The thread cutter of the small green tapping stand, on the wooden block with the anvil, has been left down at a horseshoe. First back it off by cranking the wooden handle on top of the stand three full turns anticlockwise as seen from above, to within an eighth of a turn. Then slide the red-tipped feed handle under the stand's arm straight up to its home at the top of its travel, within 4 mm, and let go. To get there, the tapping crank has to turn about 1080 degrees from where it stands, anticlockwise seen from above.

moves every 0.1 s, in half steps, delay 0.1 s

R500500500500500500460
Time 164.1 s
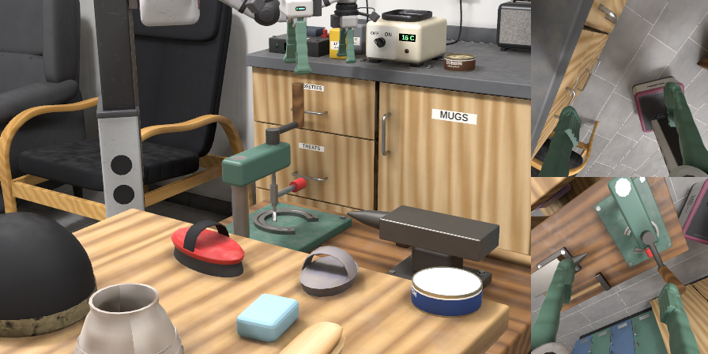C518 R513575654500600500486500599100e469527698 L559616890500600500514500401100e501577879

R502508498495494505460
R507520497487484514460
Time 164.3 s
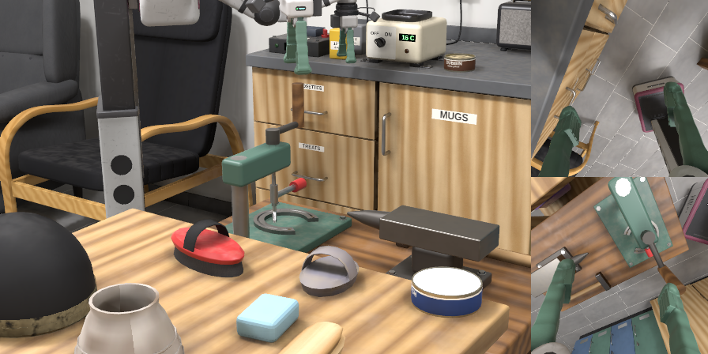C518 R513575654500600499485501599100e470528698 L559616890500600500514500401100e501577879

R513526497482476517500
R517526498480474518500
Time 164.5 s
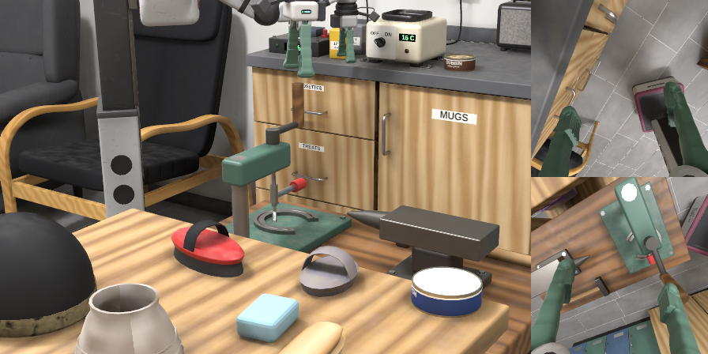C518 R514578653494600493478505597098e470531698 L559616890500600500514500401100e501577879

R519524496478474516460
R517524496476476515464
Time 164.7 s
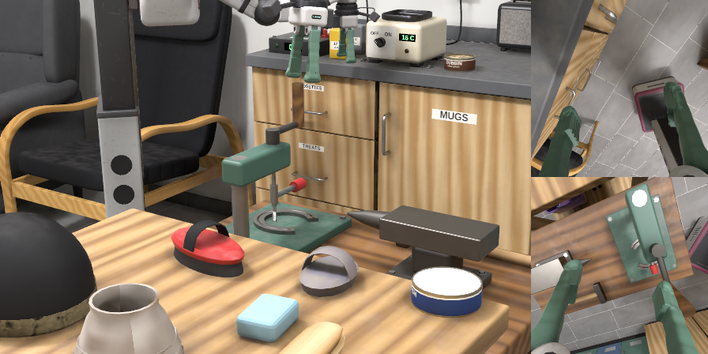C518 R516581653488598485467511594082e472535698 L559616890500600500514500401100e501577879

R515522497476476515500
R513520497477476513500
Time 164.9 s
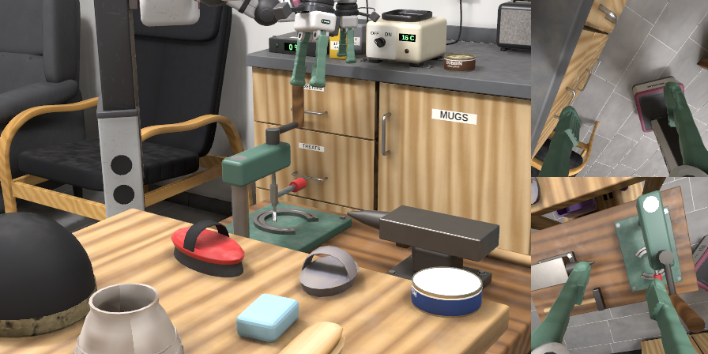C518 R518584653485595475458517589064e473540698 L559616890500600500514500401100e501577879

R511518496479474514500
R507516497479474514500
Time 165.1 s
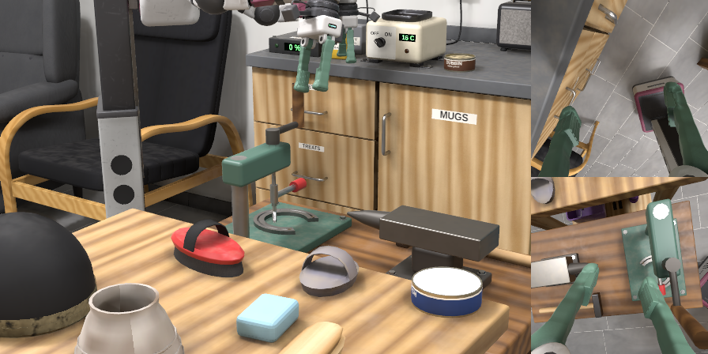C518 R519586652483592465449522583051e474544699 L559616890500600500514500401100e501577879

R504512499479474514500
R502508502481474514500
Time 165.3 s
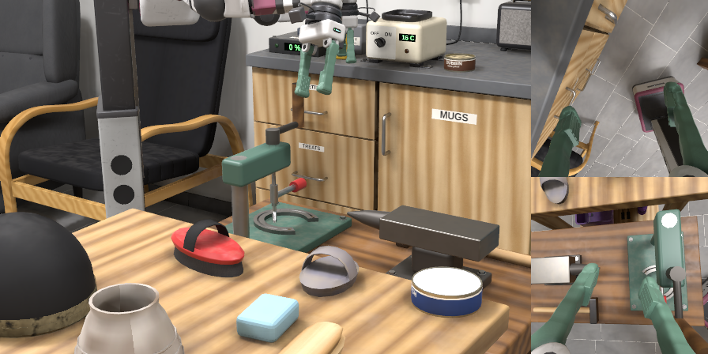C518 R520587652482588456440525575051e473548699 L559616890500600500514500401100e501577879

R501506504481472514500
R501506506483472515500
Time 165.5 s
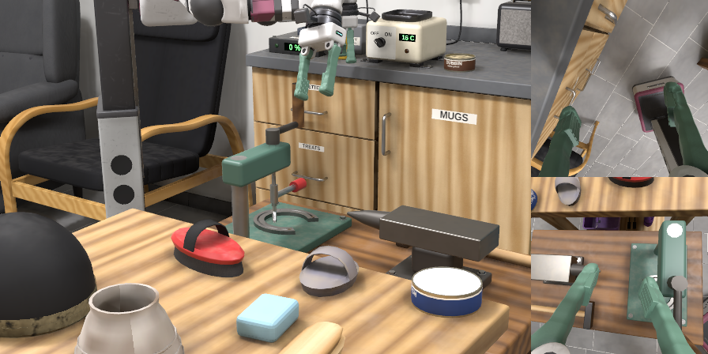C518 R520588652482583447431527567051e472550699 L559616890500600500514500401100e501577879

R503506507483472515500
R505506507481472514500
